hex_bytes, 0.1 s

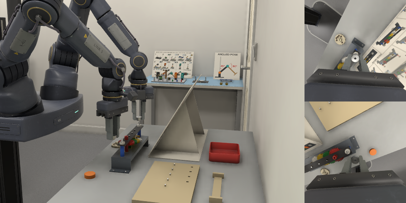R -129 354 1133, -1 100 0, -53 0 -85, 22. L -52 349 1363, 0 100 0, 96 0 29, 23. Base. Camera 1257, 0 21 98, 100 -1 0

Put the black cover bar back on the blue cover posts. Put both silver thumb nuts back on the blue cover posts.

85D7C17E68037F55EBDED7FB800805800800800DF2800800800
